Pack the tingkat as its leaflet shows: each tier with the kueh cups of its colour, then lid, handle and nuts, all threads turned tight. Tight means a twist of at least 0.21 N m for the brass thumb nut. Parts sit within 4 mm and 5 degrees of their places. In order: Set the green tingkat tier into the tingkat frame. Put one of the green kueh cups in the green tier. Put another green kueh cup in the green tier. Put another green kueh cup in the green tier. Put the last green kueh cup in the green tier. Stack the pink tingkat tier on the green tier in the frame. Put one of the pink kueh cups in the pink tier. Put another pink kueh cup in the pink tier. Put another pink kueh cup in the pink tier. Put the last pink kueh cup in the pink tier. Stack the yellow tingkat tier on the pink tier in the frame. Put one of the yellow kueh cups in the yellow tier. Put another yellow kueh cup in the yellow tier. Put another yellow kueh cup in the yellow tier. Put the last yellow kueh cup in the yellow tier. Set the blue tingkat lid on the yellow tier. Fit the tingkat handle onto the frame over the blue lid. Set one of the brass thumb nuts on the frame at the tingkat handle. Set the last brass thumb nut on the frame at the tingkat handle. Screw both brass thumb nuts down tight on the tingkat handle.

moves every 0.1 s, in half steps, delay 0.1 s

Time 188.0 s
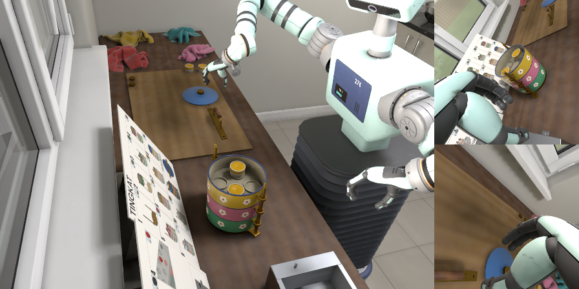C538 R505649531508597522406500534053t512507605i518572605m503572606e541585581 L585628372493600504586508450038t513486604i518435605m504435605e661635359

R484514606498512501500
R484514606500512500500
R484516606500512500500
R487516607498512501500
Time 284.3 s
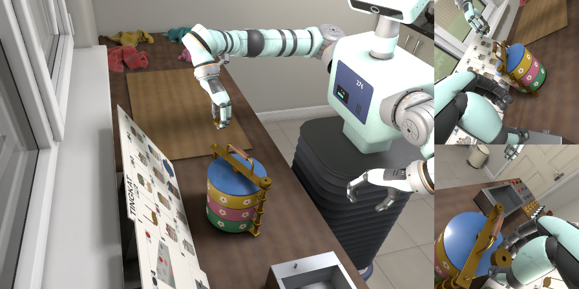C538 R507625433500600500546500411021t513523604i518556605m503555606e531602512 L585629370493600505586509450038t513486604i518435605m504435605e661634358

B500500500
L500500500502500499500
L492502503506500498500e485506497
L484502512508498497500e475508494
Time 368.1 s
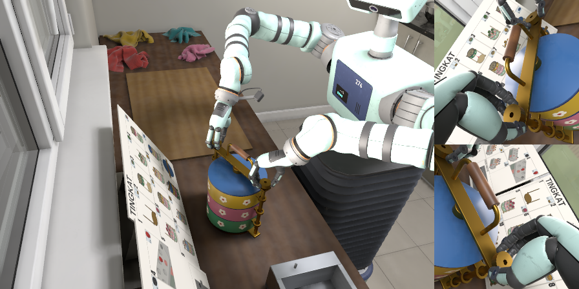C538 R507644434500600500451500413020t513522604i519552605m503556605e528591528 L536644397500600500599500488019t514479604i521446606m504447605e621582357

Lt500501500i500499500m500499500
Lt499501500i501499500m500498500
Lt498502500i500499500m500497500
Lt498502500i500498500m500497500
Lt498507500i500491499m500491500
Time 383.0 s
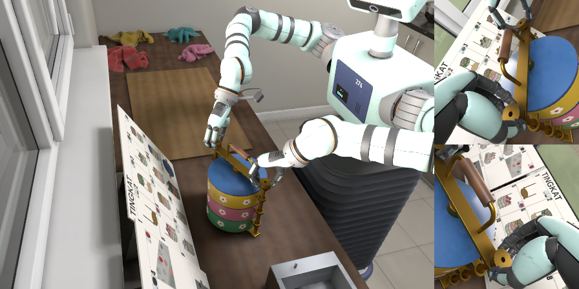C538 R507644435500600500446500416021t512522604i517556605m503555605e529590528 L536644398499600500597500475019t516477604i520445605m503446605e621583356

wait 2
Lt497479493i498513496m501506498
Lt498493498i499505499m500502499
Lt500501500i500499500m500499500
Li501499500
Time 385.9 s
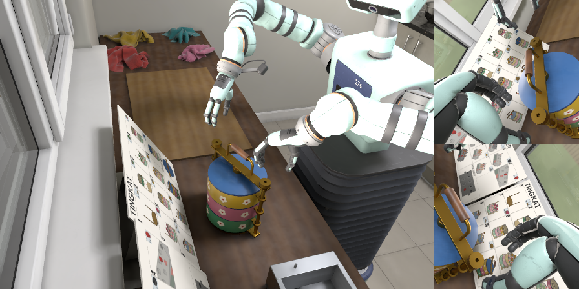C538 R507625441500600500445500416049t512509605i518570606m503570605e531580533 L540625393499600500596501472048t512491605i518430606m504430605e629580356

R517472599 L564474432
R514480589 L557480437
R509486567 L543484451
R507492545 L527490466
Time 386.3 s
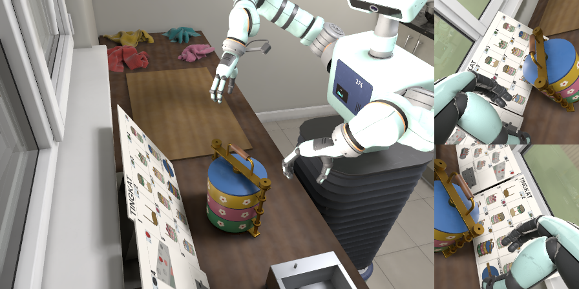C538 R511619461500600500445499416049t512509605i518570606m503570605e534576552 L553620378499600500596501472048t512491605i518430606m504430605e645585356

R504496525 L513494485
L505496496
hold
hold
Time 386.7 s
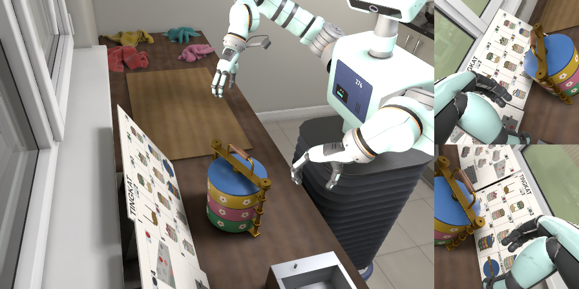C538 R511619465500600500445500416049t512509605i518570606m503570605e536576558 L556619375500600500596500472048t512491605i518430606m504430605e649586356

hold
hold
hold
hold
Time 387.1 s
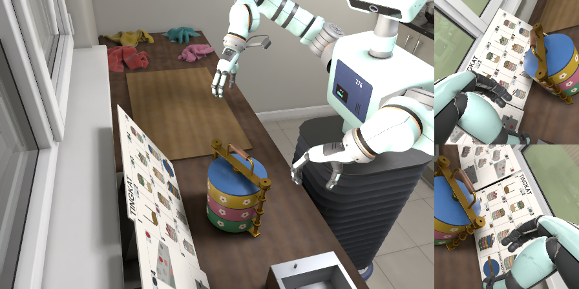C538 R511619465500600500445500416049t512509605i518570606m503570605e536575558 L556619375500600500596500472048t512491605i518430606m504430605e649586356

hold
hold
hold
hold
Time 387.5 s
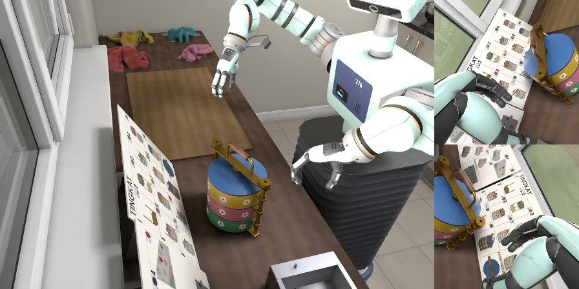C538 R511619465500600500445500416049t512509605i518570606m503570605e536575558 L556619375500600500596500472048t512491605i518430606m504430605e649586356

done
